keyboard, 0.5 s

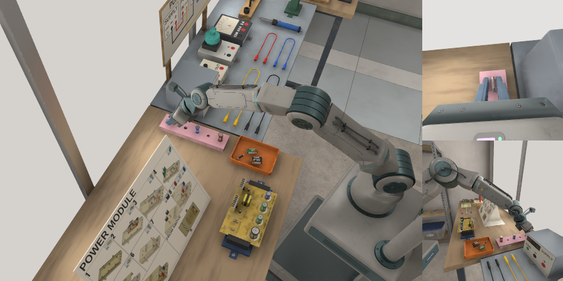R -95 1100 869, -53 83 21, 38 1 93, 17. Camera 1140, 4 82 58, 100 -5 0

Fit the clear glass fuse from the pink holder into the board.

> x17
